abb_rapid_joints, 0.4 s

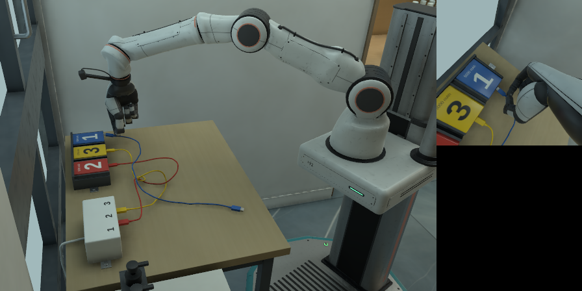R joints 52 62 49 -31 75 40, 525 -588 40, 15 42 -89, -30 -84 -45, 0, tips 23 59 155, 26 74 158, 10 64 90, -15 61 80, -32 59 73. Torso joints 526. Base. Camera 1056 572 773, -55 -66 -52, -78 62 4
MoveAbsJ [52.2,62.2,48.9,-30.7,74.9,40.4], vmax, fine, tool0;
g_MoveTo 0.0;
Set_thumb [23.4,58.7,155.4];
Set_index [26.4,74.4,157.7];
Set_middle [9.5,63.9,89.6];
Set_ring [-14.8,60.8,79.8];
Set_little [-31.6,59.0,72.7];
Set_torso [526.0];
Set_base [0.0,0.0,0.0];

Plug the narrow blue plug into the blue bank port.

MoveAbsJ [51.9,64.2,45.5,-31.3,76.8,39.9], vmax, fine, tool0;
Set_thumb [25.3,68.2,150.4];
Set_index [28.3,64.5,151.7];
Set_middle [9.1,63.8,89.9];
Set_ring [-14.7,60.7,79.6];
Set_little [-30.8,59.0,73.4];
